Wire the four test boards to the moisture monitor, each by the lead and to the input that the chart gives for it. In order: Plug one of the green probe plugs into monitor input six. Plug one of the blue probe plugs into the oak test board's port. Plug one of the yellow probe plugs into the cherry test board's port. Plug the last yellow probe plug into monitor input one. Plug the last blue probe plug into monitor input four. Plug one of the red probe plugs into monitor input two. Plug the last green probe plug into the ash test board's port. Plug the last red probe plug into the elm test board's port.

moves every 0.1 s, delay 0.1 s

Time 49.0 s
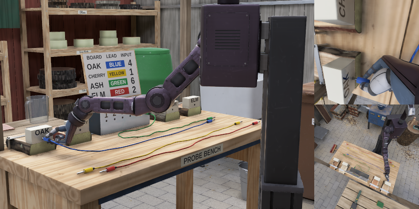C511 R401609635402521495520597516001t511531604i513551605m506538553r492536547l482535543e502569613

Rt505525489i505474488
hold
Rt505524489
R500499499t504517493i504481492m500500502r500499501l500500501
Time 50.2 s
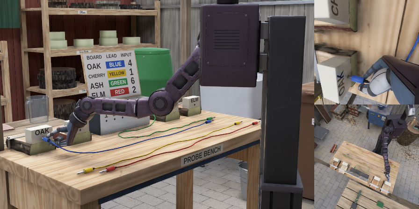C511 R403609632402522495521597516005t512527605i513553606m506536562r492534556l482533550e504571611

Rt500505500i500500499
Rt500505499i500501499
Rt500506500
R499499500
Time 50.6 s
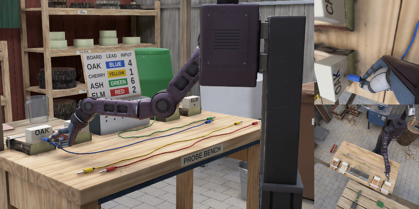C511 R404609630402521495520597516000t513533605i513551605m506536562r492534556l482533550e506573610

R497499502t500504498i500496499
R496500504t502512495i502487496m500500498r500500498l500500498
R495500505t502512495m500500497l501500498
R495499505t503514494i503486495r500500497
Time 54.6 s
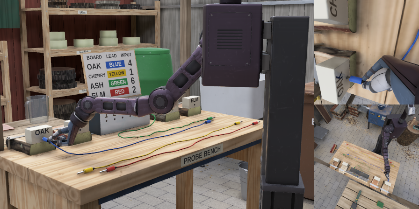C511 R403610632403523494521597515000t505535604i513547606m505536556r492533550l482534545e503570612

R483499512
R483498512
R483498512m500501499r500501499
hold
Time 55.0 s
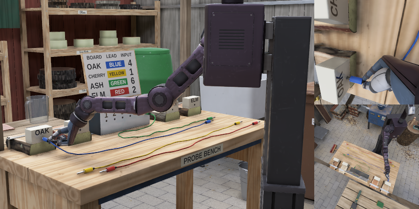C511 R403610632403523494522596515000t505535603i513547606m505536554r492534548l482535543e502569613

hold
R483498513
R484497514
R484497515m500501499r500501499
R484496515
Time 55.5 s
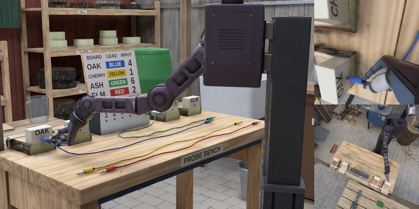C511 R403610633403523493522596515000t505535603i513547606m505537553r492535548l482535543e501568613

R484496515
hold
hold
hold
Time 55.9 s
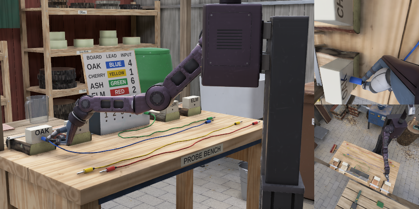C511 R402610635403523494522596515000t505534604i514545606m505538552r492536547l482535543e501568614

hold
R490497507
R492497505
R494498503
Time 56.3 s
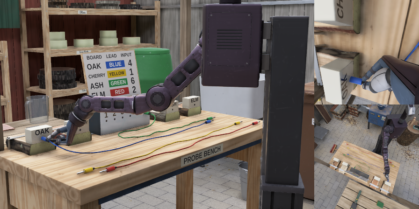C511 R402609635403523494522596515000t505534604i514545606m505538552r492536547l482535543e501568614

R496498500
R497498498
R499498496
R500499495t509521492i504479490
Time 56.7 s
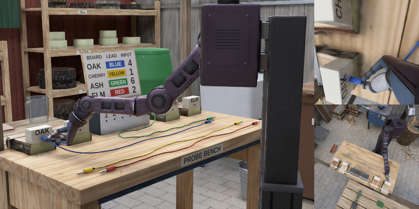C511 R402609634403522495521597515000t506534604i514544606m505538552r492536547l482535543e503570612

R500499495t507515495i502485494m500499501r499500501
R500499495t507510498i501491497m500499503r500500502l500499502
Rm500499504r500499503
Rm500499504r500499503l501499503
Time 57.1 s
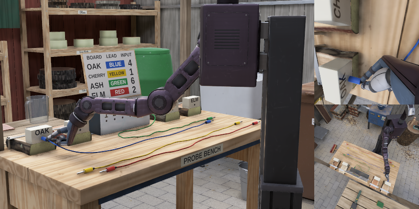C511 R402610634403522495521597516000t508533605i515544606m505537554r492536548l482534544e504571612

Rt505512496i501490496
Rm500500502r500500502
R500498496t505510497i501492497l500500501
Rt505501499i500501499m500500502r500500502l500500501
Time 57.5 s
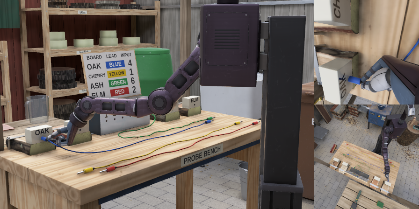C511 R402610634402522495521597516000t508533605i514545606m505537558r492535551l482534546e504571612

R501498496t504490500i498511500m500500504l500500501
R502498496t503487499i498513499m500500504r500500502l500500501
R505497497t501487500i498513499l500500501e505504502
R508496498t500493500i499507500r500500502l500500501e509507502
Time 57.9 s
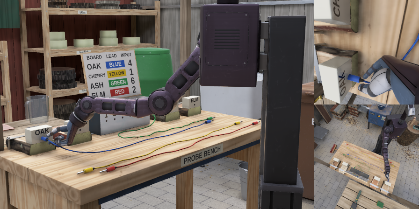C511 R402609633402521495520597516010t512524604i513555605m505537562r492535553l482534548e504571611

R515492498i500502500l500500501e515512500
R524487496l500500501e523517497
R530486494505496500500r500499501
R531487489512489501500
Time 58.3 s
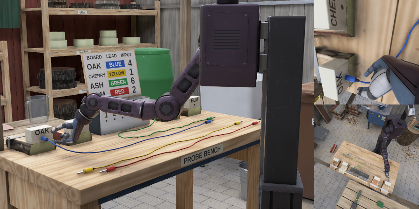C511 R411605632403522494520596518017t512519605i513559605m505537562r492534555l482534549e513577611

R527491486518482501500
R522495484520479501500t500501500l501499501
R517497485521478501500
R515497485521478501500e520504520
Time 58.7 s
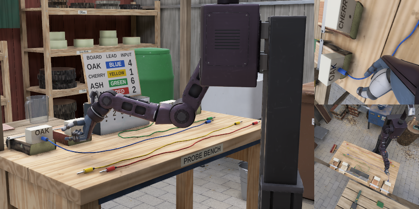C511 R419603627405524478513590541016t512519605i513559605m505537562r492534556l482533550e521581613

R514497485522478501500e519501526
R514498485522479501500e517500525
R514498485521479501500
R514497485521479501500
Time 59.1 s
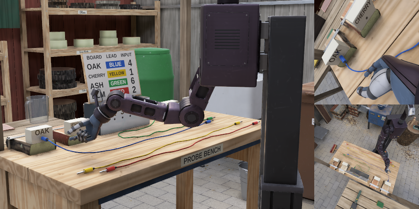C511 R425602620416534459495572570016t512520605i513559605m505537562r492534556l482533550e530582622

R513496484521478501500
R514497484521478501500
R514498483521478501500
R515499483521479501500
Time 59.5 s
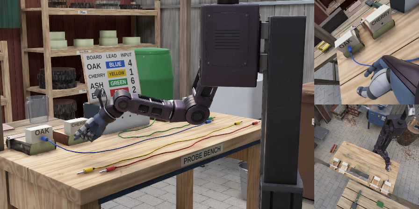C511 R430602614427545448475553581016t512520605i513559605m505537562r492534556l482533550e533582627

R515499482521479501500e507493519
R516501480521479501500e506493519
R517503478521478501500
R520506476521478501500
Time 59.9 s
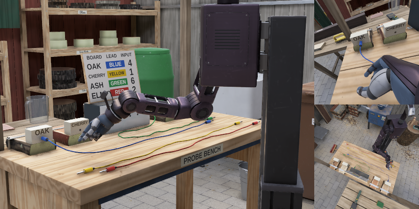C511 R437602607442560445452529583016t512520605i513559605m505537562r492534556l482533550e537580634

R523511473520480501500
R526518470517483500500
R525521471513487500500
R520519476509490500500
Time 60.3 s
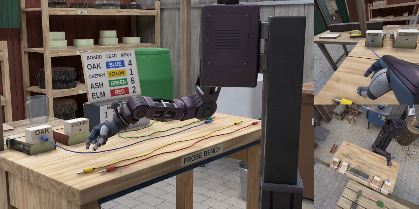C511 R447609596456574449430507571016t512520605i513559605m505537562r492534556l482533550e541580636

R514513484506494500500
R506506492
hold
hold
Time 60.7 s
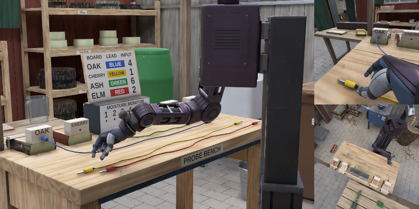C511 R450612592459577451427504568016t512520605i513559605m505537562r492534556l482533550e543581634

hold
R497502496
R493506492
R489509488
R488511487e489503487
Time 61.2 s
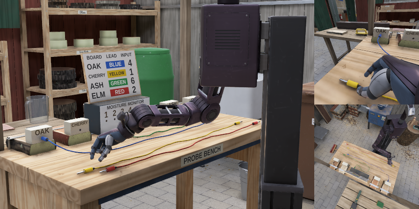C511 R449614590459577451427504568016t512520605i513559605m505537562r492534556l482533550e542581633

R489512487500500501500e490503488
R491512490
R494511494
R497509496
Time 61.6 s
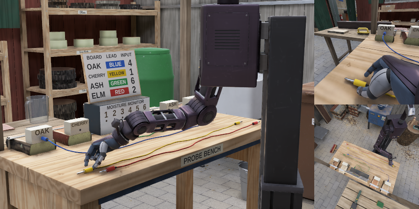C511 R445618586458576451427503568016t512520605i513559605m505537562r492534556l482533550e539583628

R499508497
R500506498
hold
hold
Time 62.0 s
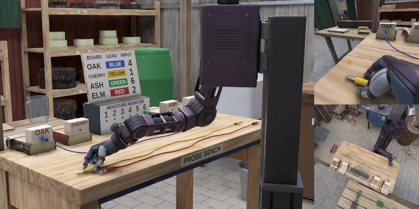C511 R444621586458576451427503568016t512520605i513559605m505537562r492534556l482533550e538583626

Rt500505500i499496500
hold
R500501499t500505500i500496500
Rt500505500i500495500
Rt500505500i500495500
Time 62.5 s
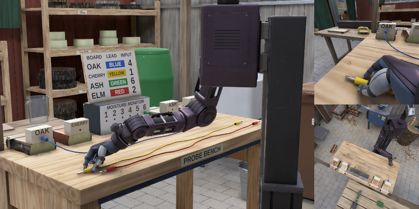C511 R444621586458576451427503568010t513524605i513557605m505537562r492534556l482533550e538583626

Rt500505500i500494500
Rt500505500i500494500
Rt500505500i501493500
Rt501506498i501492498
